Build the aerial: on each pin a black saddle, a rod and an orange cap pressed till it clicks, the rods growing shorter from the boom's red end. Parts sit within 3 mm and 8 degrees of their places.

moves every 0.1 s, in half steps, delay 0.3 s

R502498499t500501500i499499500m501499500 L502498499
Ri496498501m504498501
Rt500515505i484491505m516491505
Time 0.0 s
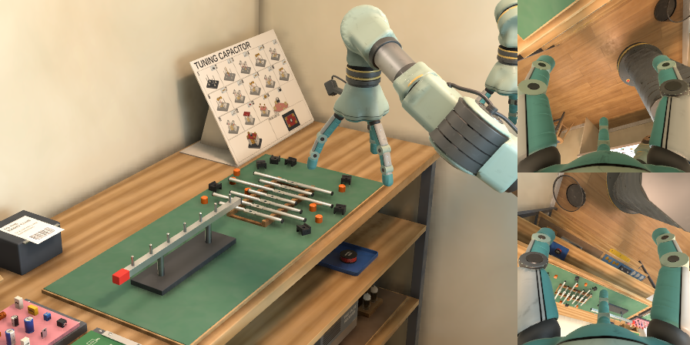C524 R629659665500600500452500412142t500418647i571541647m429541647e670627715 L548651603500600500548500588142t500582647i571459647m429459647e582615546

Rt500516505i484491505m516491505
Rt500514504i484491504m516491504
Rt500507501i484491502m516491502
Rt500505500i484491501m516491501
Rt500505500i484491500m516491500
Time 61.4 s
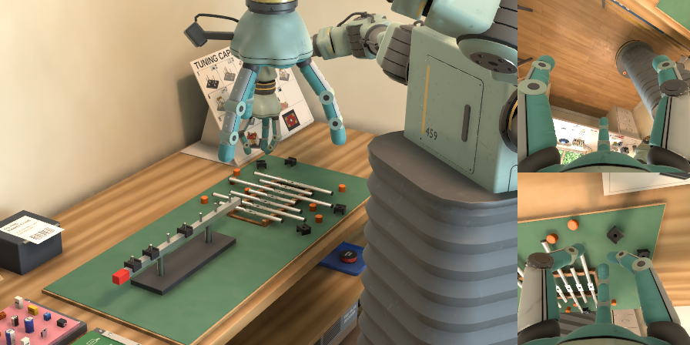C524 R507708762500600499594500533029t500460647i512507647m488507647e567627731 L506594493500600500462500592142t500582647i571459647m429459647e572559483

R504516507503512501500
hold
R503502498500504500500
hold
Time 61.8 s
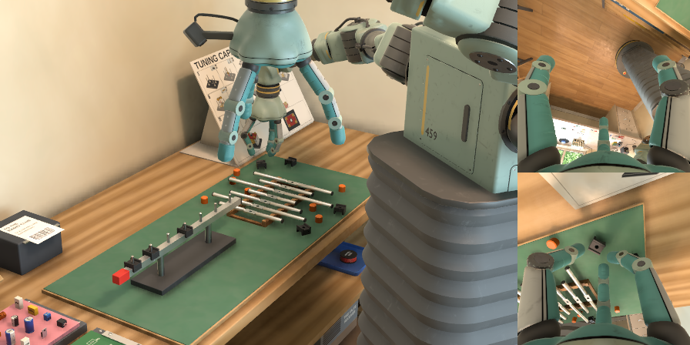C524 R509713769500600500598500518029t500460647i512507647m488507647e564630731 L506594493500600500462500592142t500582647i571459647m429459647e572559483

hold
hold
R502496499
hold
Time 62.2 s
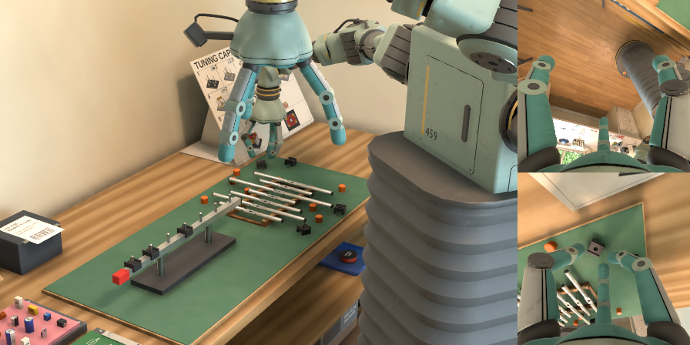C524 R509714769500600500599500516029t500460647i512507647m488507647e564630730 L506594493500600500462500592142t500582647i571459647m429459647e572559483

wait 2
R503510498500498500500
R503524498
R503532498
R503534501
R503526501
R504518500
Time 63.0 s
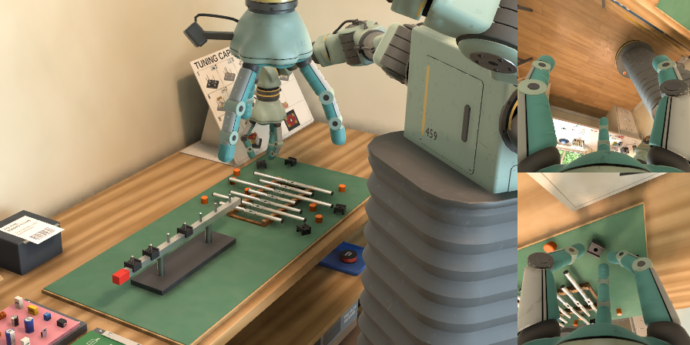C524 R509715769500600500599500516029t500460647i512507647m488507647e563631730 L506594493500600500462500592142t500582647i571459647m429459647e572559483

R503508498
hold
hold
hold
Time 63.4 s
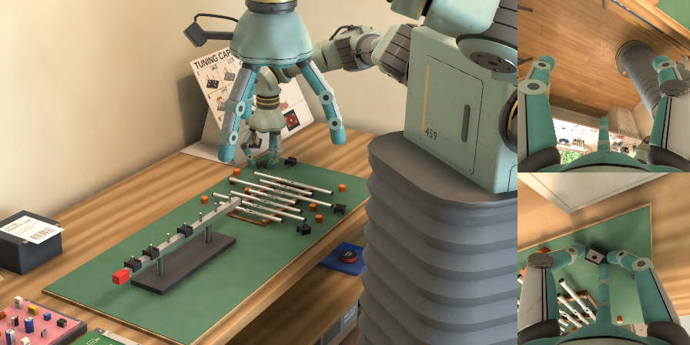C524 R509721769500600500599500516029t500460647i512507647m488507647e561634729 L506594493500600500462500592142t500582647i571459647m429459647e572559483

Rt500507500i497498500m503498500
Rt500506501
Rt500506501i497498500m504498500
Rt500507500i497498499m503498499
